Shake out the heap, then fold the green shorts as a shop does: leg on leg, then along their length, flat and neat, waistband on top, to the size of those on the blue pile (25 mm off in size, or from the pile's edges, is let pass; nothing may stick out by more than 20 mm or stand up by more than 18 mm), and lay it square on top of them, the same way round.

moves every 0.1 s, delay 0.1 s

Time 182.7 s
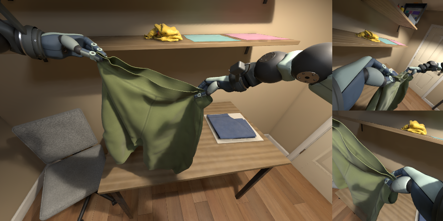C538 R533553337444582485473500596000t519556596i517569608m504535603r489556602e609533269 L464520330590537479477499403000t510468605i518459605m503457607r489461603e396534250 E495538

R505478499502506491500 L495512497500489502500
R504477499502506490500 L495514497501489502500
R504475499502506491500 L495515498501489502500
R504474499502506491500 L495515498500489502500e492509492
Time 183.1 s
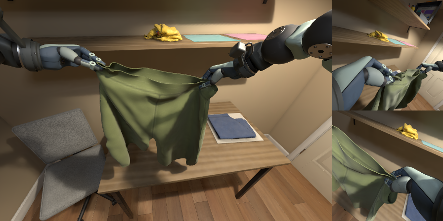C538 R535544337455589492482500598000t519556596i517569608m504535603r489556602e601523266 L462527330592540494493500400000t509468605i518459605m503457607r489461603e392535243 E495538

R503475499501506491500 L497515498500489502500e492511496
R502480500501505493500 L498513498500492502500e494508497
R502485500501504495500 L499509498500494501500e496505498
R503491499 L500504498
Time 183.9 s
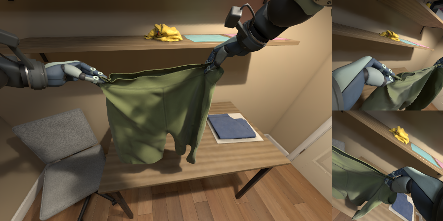C538 R537533338466594497491500600000t519556596i517569608m504534603r489556602e590514263 L461534330590542509509500400000t509467605i518459605m503457607r489461602e389540241 E495538

hold
hold
hold
hold
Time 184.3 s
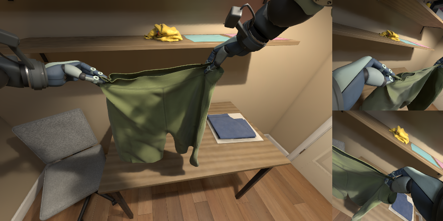C538 R537533338466594497491500600000t519556596i517569608m504534603r489556602e590514263 L461534330590542509509500400000t509467605i518459605m503457607r489461602e389540241 E495538

hold
hold
hold
hold
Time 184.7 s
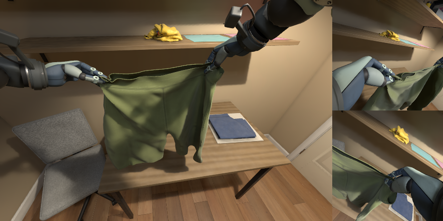C538 R537533338466594497491500600000t519556596i517569608m504534603r489556602e590514263 L461534330590542509509500400000t509467605i518459605m503457607r489461602e389540241 E495538

hold
hold
hold
hold
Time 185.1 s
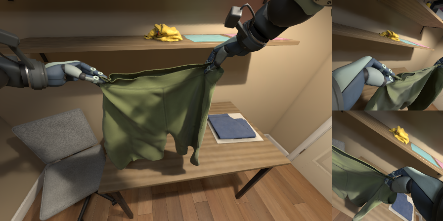C538 R537533338466594497491500600000t519556596i517569608m504534603r489556602e590514263 L461534330590542509509500400000t509467605i518459605m503457607r489461602e389540241 E495538

hold
hold
hold
hold
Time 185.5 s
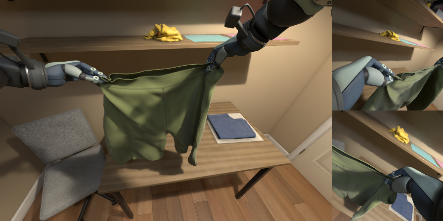C538 R537533338466594497491500600000t519556596i517569608m504534603r489556602e590514263 L461534330590542509509500400000t509467605i518459605m503457607r489461602e389540241 E495538

hold
hold
hold
hold
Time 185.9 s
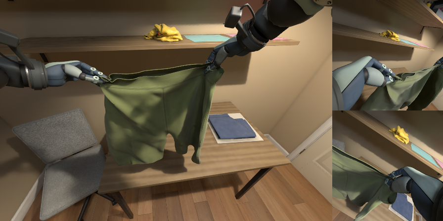C538 R537533338466594497491500600000t519556596i517569608m504534603r489556602e590514263 L461534330590542509509500400000t509467605i518459605m503457607r489461602e389540241 E495538

hold
hold
hold
hold
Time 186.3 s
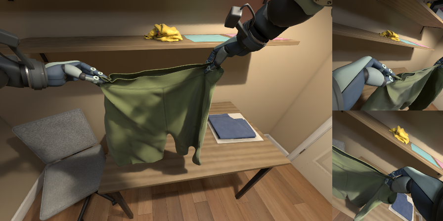C538 R537533338466594497491500600000t519556596i517569608m504534603r489556602e590514263 L461534330590542509509500400000t509467605i518459605m503457607r489461602e389540241 E495538

hold
hold
hold
R499480513 L500478512
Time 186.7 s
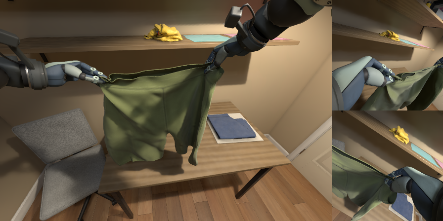C538 R537533338466594497491500600000t519556596i517569608m504534603r489556602e590514263 L461534330590542509509500400000t509467605i518459605m503457607r489461602e389540241 E495538

R497460527e442482508 L500458526
R497465524e445486506 L500464524
R498482510 L500484511
R501508490 L502507490e492509498
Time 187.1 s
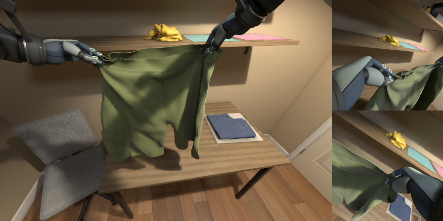C538 R535521346467594497491500600000t519556596i517569608m504534603r489556602e571509265 L461522339590542508509500400000t509467605i518459605m503457607r489461602e397531247 E495538

R504531470e553513495 L504529469e476529490
R506542458e565525500 L506541459e471539483
R507544457e558529499 L505545459
R504534470e537521497 L503535470
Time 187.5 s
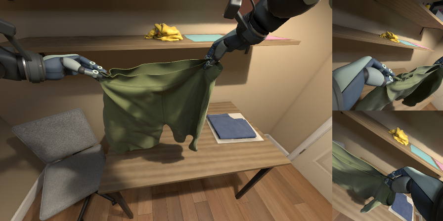C538 R536535335466594498491499600000t519556596i517569608m504534603r489556602e596518263 L462535327590542509509500400000t509467605i518459605m503457607r489461602e386546241 E495538

R501516487 L501518487
R498494506 L498494506
R497473523e469479498 L497472523
R498459533e451473500 L497459532
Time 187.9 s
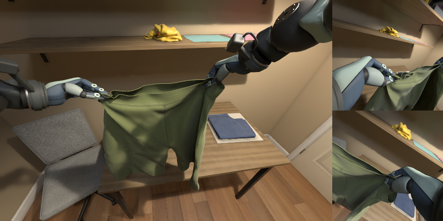C538 R536539332466594497491500600000t519556596i517569608m504534603r489556602e594516263 L462539325590542508509500400000t509467605i518459605m503457607r489461602e387544242 E495538

R499455534e441477507 L498455533
R499459531e439484512 L498458530
R500474517 L499476517
R501495500 L501496500
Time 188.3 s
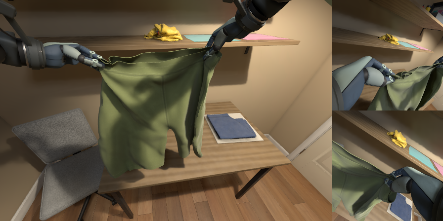C538 R535521346466594496491500600000t519556596i517569608m504534603r489556602e571509265 L461522339590542508509500400000t509467605i518459605m503457607r489461602e396533249 E495538

R503520480e535508496 L503519480e484519494
R505537464e559518494 L504536465e474533485
R506542458e560523493 L504543460
R505540462501500500500 L504542462
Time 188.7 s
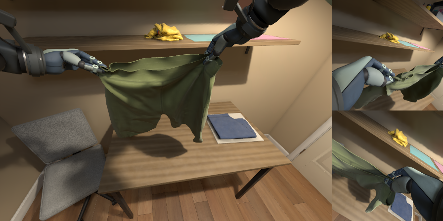C538 R536532337466594497491500600000t519556596i517569608m504534603r489556602e592515262 L461533330590542508509500400000t509467605i518459605m503457607r489461602e387545243 E495538

R502527476 L502528476
R500509494 L500508494
R499491515 L498490516
R498479530 L498479530
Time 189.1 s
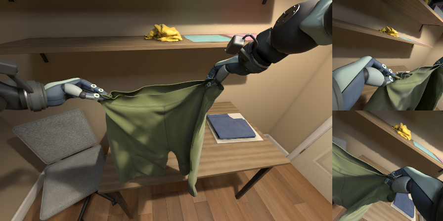C537 R537541331466594498491499600000t519556596i517569608m504534603r489556602e597518263 L462541323590542508509500400000t509467605i518459605m503457607r489461602e385548242 E495538

R499483523 L499484523
R500493507 L500493507
R501497497
L501497494
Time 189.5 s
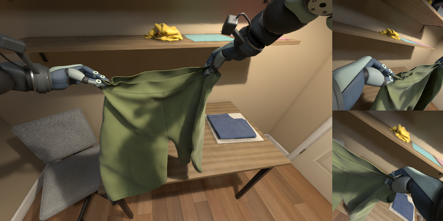C538 R536536338466594497491500600000t519556596i517569608m504534603r489556602e592515263 L462536330590542508509500400000t509467605i518459605m503457607r489461602e388544244 E495538

hold
hold
hold
hold
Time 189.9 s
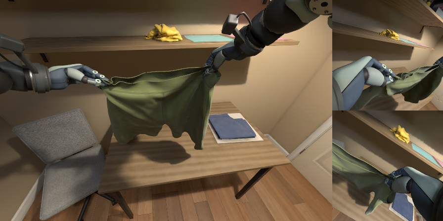C538 R536536338466594498491499600000t519556596i517569608m504534603r489556602e591515264 L461536331590542508509500400000t509467605i518459605m503457607r489461602e388544245 E495538

hold
hold
hold
hold
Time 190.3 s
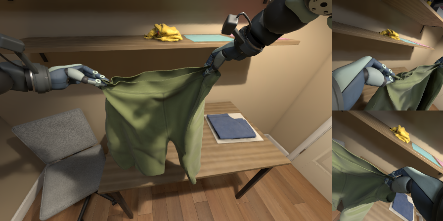C538 R536535338466594498491499600000t519556596i517569608m504534603r489556602e591515264 L462536330590542508509500400000t509467605i518459605m503457607r489461602e388544245 E495538

hold
hold
hold
hold
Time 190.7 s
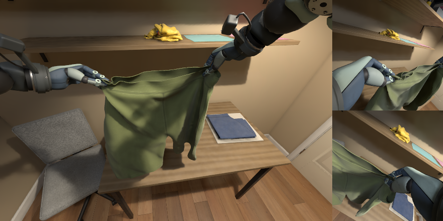C538 R536536338466594497491499600000t519556596i517569608m504534603r489556602e591515264 L462536331590542508509500400000t509467605i518459605m503457607r489461602e388544244 E495538

hold
hold
hold
hold
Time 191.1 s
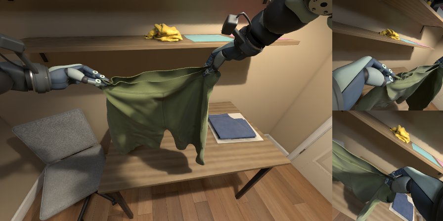C538 R536536338466594498491499600000t519556596i517569608m504534603r489556602e591515264 L462536330590542508509500400000t509467605i518459605m503457607r489461602e388544245 E495538

hold
hold
hold
hold
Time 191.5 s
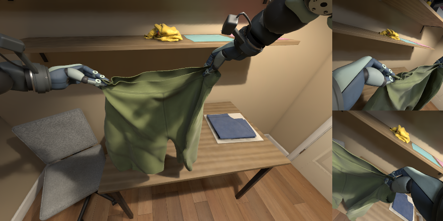C538 R536536338466594497491499600000t519556596i517569608m504534603r489556602e591515264 L462536330590542508509500400000t509467605i518459605m503457607r489461602e388544244 E495538

hold
hold
hold
hold
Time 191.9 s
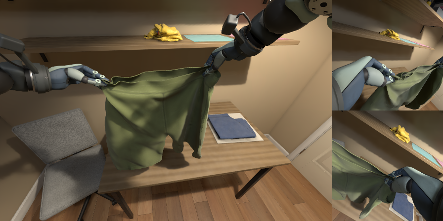C538 R536536338466594498491499600000t519556596i517569608m504534603r489556602e591515264 L462536331590542508509500400000t509467605i518459605m503457607r489461602e388544244 E495538

hold
hold
hold
hold
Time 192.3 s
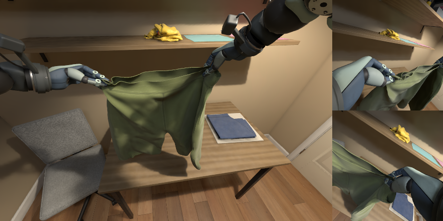C538 R536536338466594497491499600000t519556596i517569608m504534603r489556602e591515264 L462536330590542508509500400000t509467605i518459605m503457607r489461602e388544244 E495538

hold
hold
hold
hold
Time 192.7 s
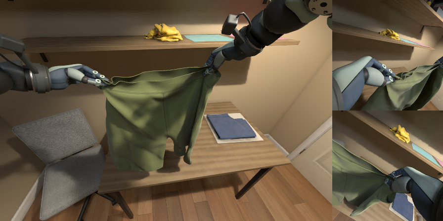C538 R536536338466594497491499600000t519556596i517569608m504534603r489556602e591515264 L462536330590542508509500400000t509467605i518459605m503457607r489461602e388544245 E495538

hold
hold
hold
hold
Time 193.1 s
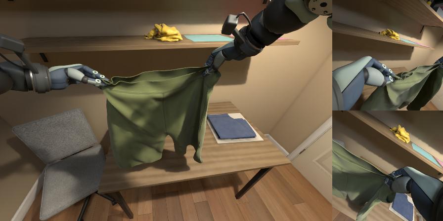C538 R536536338466594498491499600000t519556596i517569608m504534603r489556602e591515264 L462536331590542508509500400000t509467605i518459605m503457607r489461602e388544244 E495538

hold
hold
hold
hold
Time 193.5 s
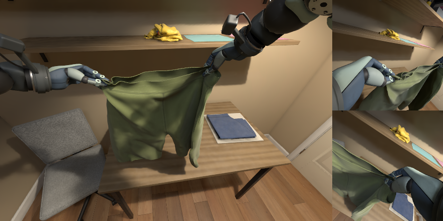C538 R536536338466594497491499600000t519556596i517569608m504534603r489556602e591515264 L462536330590542508509500400000t509467605i518459605m503457607r489461602e388544244 E495538

hold
hold
hold
hold
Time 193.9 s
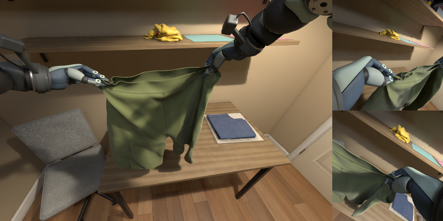C538 R536536338466594498491499600000t519556596i517569608m504534603r489556602e591515264 L462536330590542508509500400000t509467605i518459605m503457607r489461602e388544245 E495538

hold
hold
hold
hold
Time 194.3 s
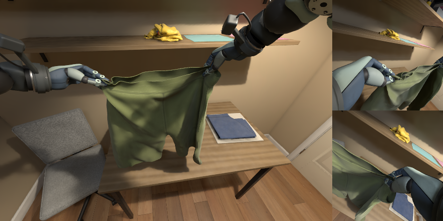C538 R536536338466594497491499600000t519556596i517569608m504534603r489556602e591515264 L462536330590542508509500400000t509467605i518459605m503457607r489461602e388544244 E495538

hold
hold
hold
hold
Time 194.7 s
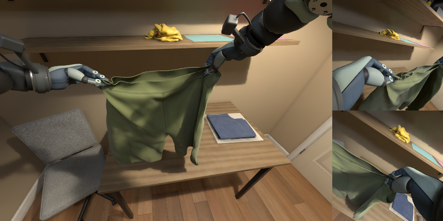C538 R536536338466594497491499600000t519556596i517569608m504534603r489556602e591515264 L462536330590542508509500400000t509467605i518459605m503457607r489461602e388544244 E495538

hold
hold
hold
hold
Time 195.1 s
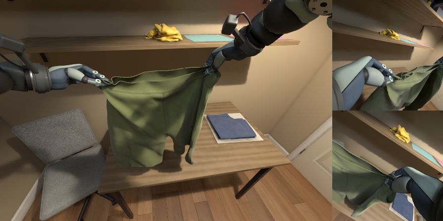C538 R536536338466594498491499600000t519556596i517569608m504534603r489556602e591515264 L462536330590542508509500400000t509467605i518459605m503457607r489461602e388544244 E495538

hold
hold
hold
hold
